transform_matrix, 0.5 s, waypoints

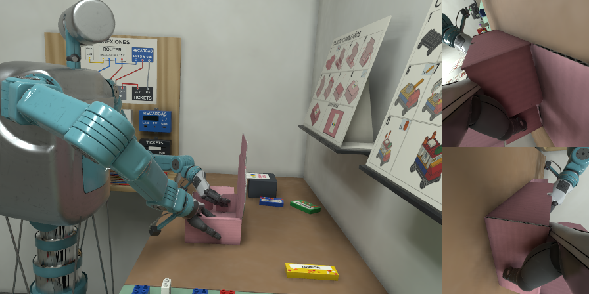R 514 -114 30, 75 -1 -67, 1 100 -1, 3, tips 16 37 123, 24 55 124, 4 56 124. L 533 116 41, 89 -1 -46, 0 100 -1, 0, tips 15 -40 124, 22 -52 126, 5 -52 125. Base. Camera 533 -1022 450, -2 98 -19, 100 3 4
right matrix: -0.666 0.010 0.746 0.514 0.000 1.000 -0.013 -0.114 -0.746 -0.008 -0.666 0.030; gripper: 0.003; thumb: 0.016 0.037 0.123; index: 0.024 0.055 0.124; middle: 0.004 0.056 0.124
left matrix: -0.457 0.004 0.889 0.533 -0.004 1.000 -0.006 0.116 -0.889 -0.006 -0.457 0.041; gripper: 0.000; thumb: 0.015 -0.040 0.124; index: 0.022 -0.052 0.126; middle: 0.005 -0.052 0.125
base: 0.000 0.000 0.000

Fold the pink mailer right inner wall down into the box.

right matrix: -0.653 -0.009 0.757 0.515 -0.005 1.000 0.007 -0.114 -0.757 0.001 -0.653 0.013; gripper: 0.000; thumb: 0.018 0.062 0.112; index: 0.020 0.043 0.118; middle: 0.005 0.051 0.121
left matrix: -0.427 0.012 0.904 0.533 0.005 1.000 -0.011 0.116 -0.904 0.000 -0.427 0.031; thumb: 0.020 -0.071 0.108; index: 0.019 -0.031 0.115; middle: 0.005 -0.042 0.119
